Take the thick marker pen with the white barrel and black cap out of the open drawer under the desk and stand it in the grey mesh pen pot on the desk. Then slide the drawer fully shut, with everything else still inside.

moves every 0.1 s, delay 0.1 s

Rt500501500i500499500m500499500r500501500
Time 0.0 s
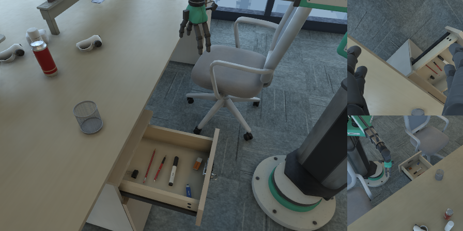C547 R521623466500600500548500412126t518426647i518574647m482574647r482426647e544561457

R497500498501502501500t500509500i500491500m500491500r500509500
R496500494502506501500t500512500i500488500m500488500r500512500
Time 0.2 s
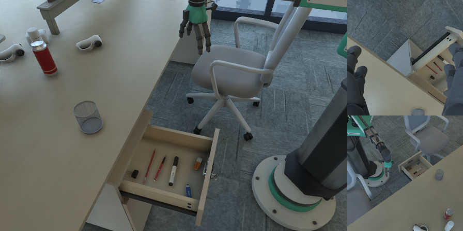C547 R521623466500600500548500412126t518427647i518573647m482573647r482427647e544561457

R491500484503514503500t500511500i500489500m500489500r500511500
R487499473504522505500t500507499i500490499m500490499r500510499
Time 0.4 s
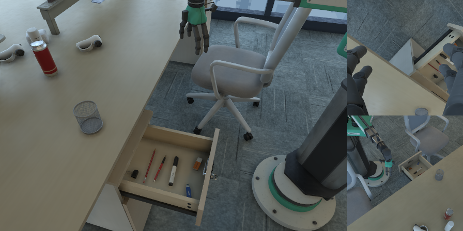C547 R519623464499600502542503409110t518437647i518563647m482563647r482437647e544561455

R484499468505526507500t500506500i500489500m500489500r500511500
R485498465504526508500t500505500i500489500m500489500r500511500
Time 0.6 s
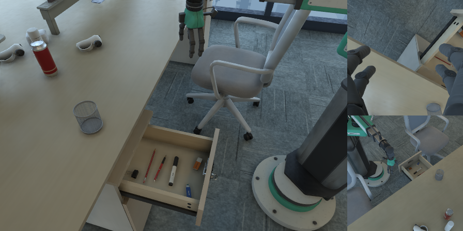C547 R516623458495600507524507403100t518441647i518557647m482557647r482443647e543561449

R484497465503526510500t500506500i500488500m500488500r500512500
R484497465502527511500t500507500i500489500m500489500r500511500
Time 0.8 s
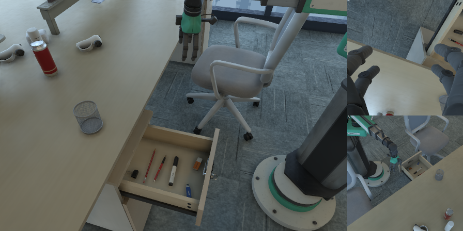C547 R512622450490599511503512401090t518445647i518550647m482550647r482450647e542561440

R487496465501526511500t500508500i500489500m500489500r500511500
R488496465500526512500t500509500i500488500m500488500r500512500
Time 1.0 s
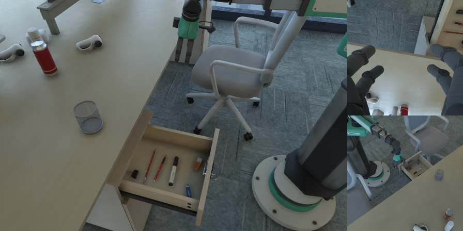C547 R508621443485598516482513403078t518449647i518543647m482543647r482457647e542561431

R487495463498526514500t500509500i500488500m500488500r500512500
R488495460496525514500t500509500i500488500m500488500r500512500
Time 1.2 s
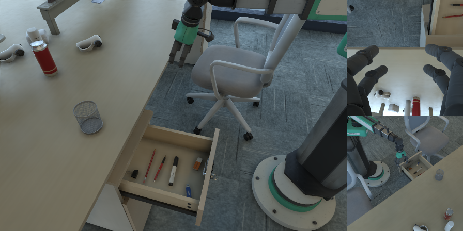C547 R505620435479596520462510408065t518455647i518536647m482536647r482464647e543561422

R491494460495524514500t500511500i500495500m500495500r500505500
R491493461494524515500t500512500i500495500m500495500r500505500
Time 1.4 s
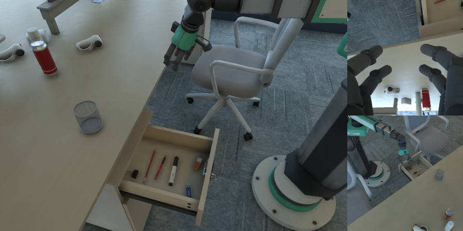C547 R502619426473594522444503417052t518461647i518529647m482529647r482471647e544561414

R492493459492523515500t500508500i500499500m500499500r500501500
R493493458491522515500t500508498i500484496m500484496r500516496
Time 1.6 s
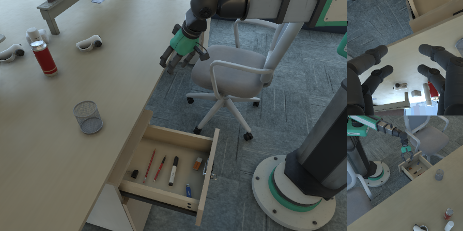C547 R500617417466591523430492429043t518469647i518528647m482528647r482472647e545561406

R494491459490522516500t500504500i500499500m500499500r500501500
R496491457488521516500t500509498i500488497m500488497r500512497
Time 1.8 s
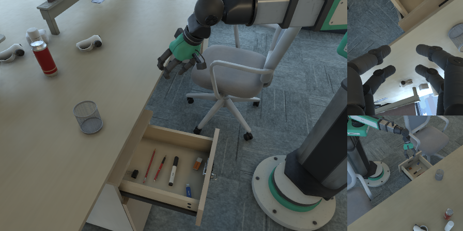C547 R498616408459588524421479442032t518473646i518521645m482521645r482479645e547561397

R498492455486520515500t500501500i500506501m500506501r500494501
R499491455485519515500t500499501
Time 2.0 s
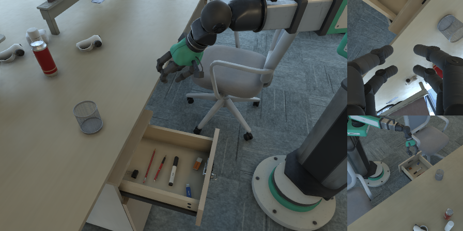C547 R497613398452585523417464458025t518477645i518518645m482518645r482481645e550561390

R501490457484519515500
R501489457483518515500
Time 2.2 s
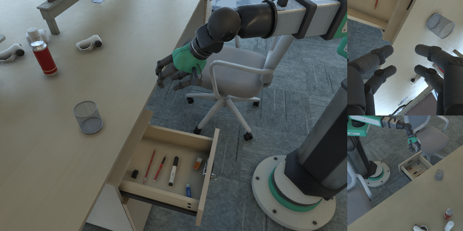C547 R496611388446581521417451475033t518475646i518524646m482524646r482476646e553561382

R503490457482516513500
R504492461483513511500
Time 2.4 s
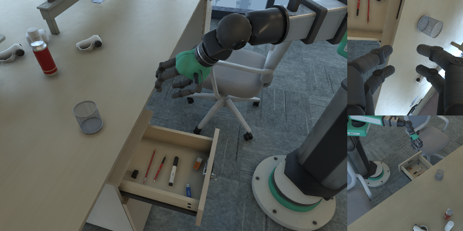C547 R496609378439577519421439493035t518474647i518525646m482525646r482474646e557561375

R504493471487509508500
R502494482491506506500
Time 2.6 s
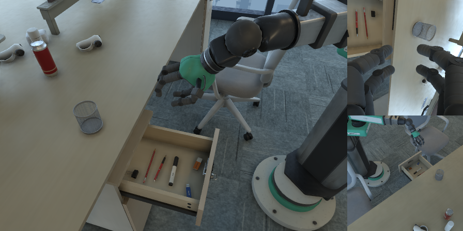C547 R497607370435574515426433507035t518474647i518526646m482526646r482474646e560561369

R501497491495503503500
hold
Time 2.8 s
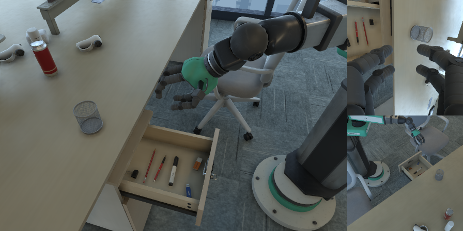C547 R497606366432572514429431514035t518474647i518526646m482526646r482474646e562561367

hold
hold
R500501500
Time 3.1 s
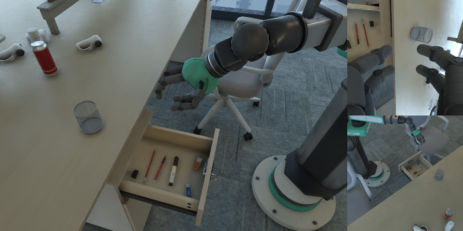C547 R497606366432572514429431514035t518474647i518526646m482526646r482474646e562561366

R500504500e500504500
R500508500e500508500
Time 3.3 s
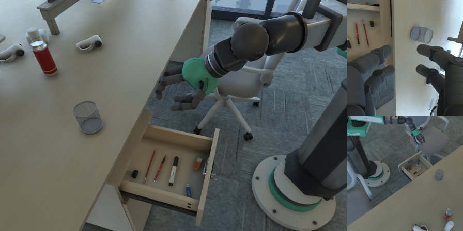C547 R497606366433573514429431514035t518474647i518526646m482526646r482474646e562561366

R500511500e500512500
R500514500e500515500
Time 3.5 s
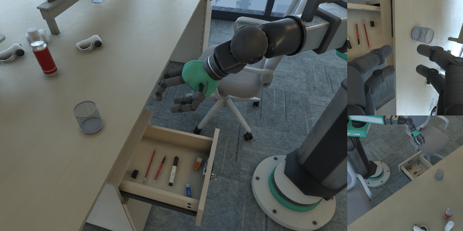C547 R497608366432573514429431514035t518474647i518526646m482526646r482474646e562563366

R500518500e500518500
R500522500e499520500
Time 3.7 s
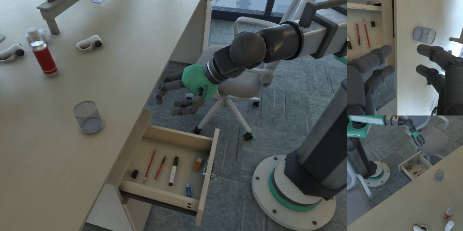C547 R497612366432572514429431514035t518474647i518526646m482526646r482474646e562566366

R500525500e498521500
R500527500e497522500
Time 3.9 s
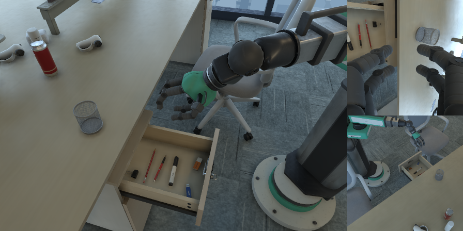C547 R497617366433573514429431514035t518474647i518526646m482526646r482474646e562571366

R500528501e497521500
R500526501e498521500
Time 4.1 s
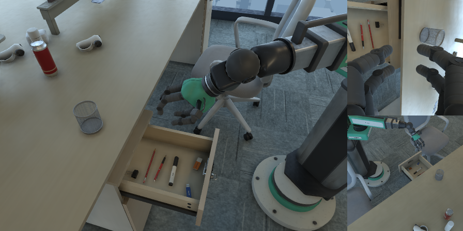C547 R497622366434574513428432515035t518474647i518526646m482526646r482474646e562576366

R500524500e500521500
R500525500e499521499
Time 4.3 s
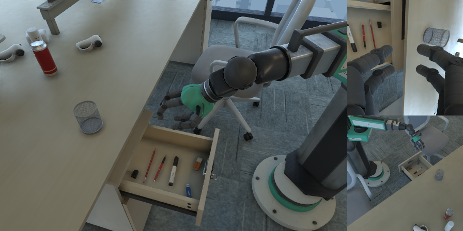C547 R497627366434574513428432515035t518474647i518526646m482526646r482474646e561581367

R500525500e499521499
R500525500e499521499
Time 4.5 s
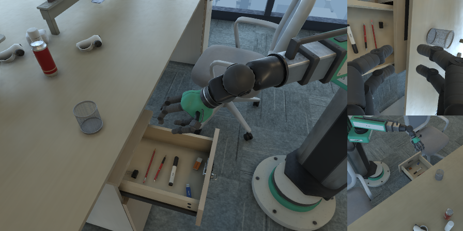C547 R497632366434574513428432515035t518474647i518526646m482526646r482474646e561586367

R500525500e499521499
R500525500e499521500
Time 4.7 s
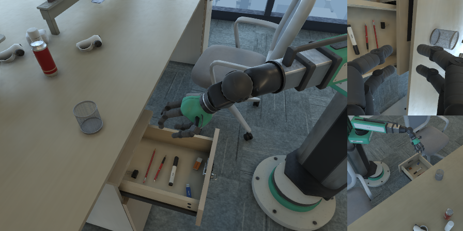C547 R497637366434574513428432515035t518474647i518526646m482526646r482474646e561591367

R500525500e499521500
R500525500e499521499
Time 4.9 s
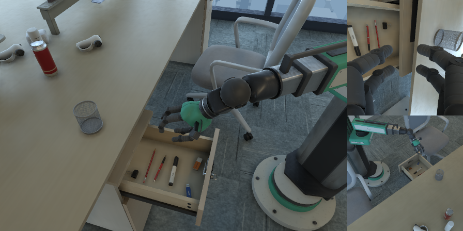C547 R497642366434574513428432515035t518474647i518526646m482526646r482474646e561596367

R500526500e499521499
R500526500e499521500
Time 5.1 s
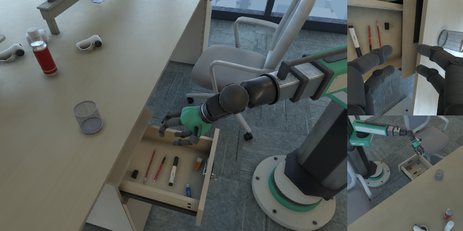C547 R497647366434574513428432515035t518474647i518526646m482526646r482474646e561601367

R500524500e500521500
R500524500e500521499
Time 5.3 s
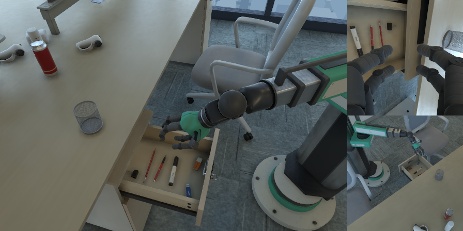C547 R497652366434574513428433515035t518474647i518526646m482526646r482474646e561606367

R500525500e500521499
R500525500e499521500
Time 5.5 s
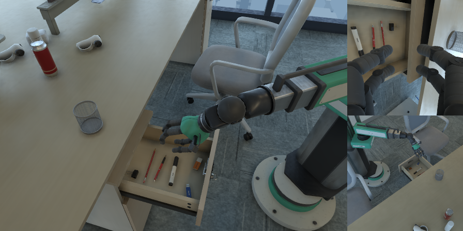C547 R497657366434574513428432515035t518474647i518526646m482526646r482474646e561611367

R500526500e499521500
R500525500e499521500
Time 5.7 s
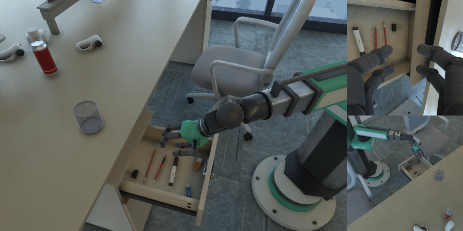C547 R497662366434574513428432515035t518474647i518526646m482526646r482474646e561616367

R500524500e500521499
R500524500e500521499
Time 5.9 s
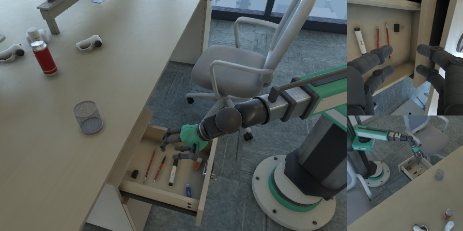C547 R497667366434574513428432515035t518474647i518526646m482526646r482474646e561621367

R500525500e499521500
R500526500e499521500
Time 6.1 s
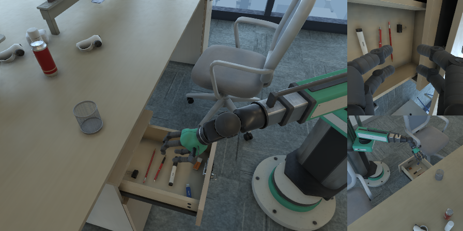C547 R497672366434574513428432515035t518474647i518526646m482526646r482474646e562626367

R500525500e499521500
R500524500e500521500
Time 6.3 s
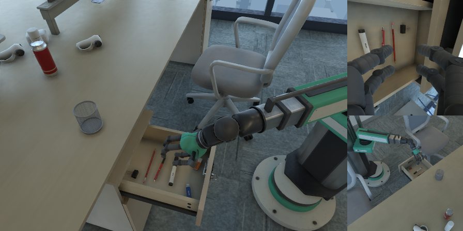C547 R497677366434574513428433515035t518474647i518526646m482526646r482474646e561631367

R500525500e500521500
R500524500e500521499
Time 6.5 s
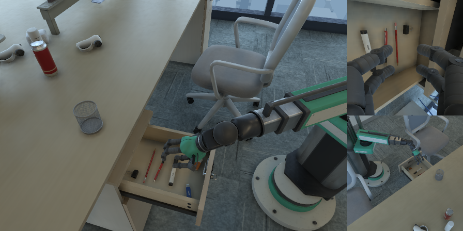C547 R497682366434574513428432515035t518474647i518526646m482526646r482474646e561636367

R500521500e501521499
R500518500e503520499
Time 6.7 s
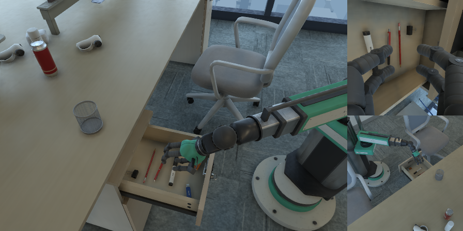C547 R497687366433573513428432515035t518474647i518526646m482526646r482474646e561641367

R500513500e501515499
R500508500e500508500
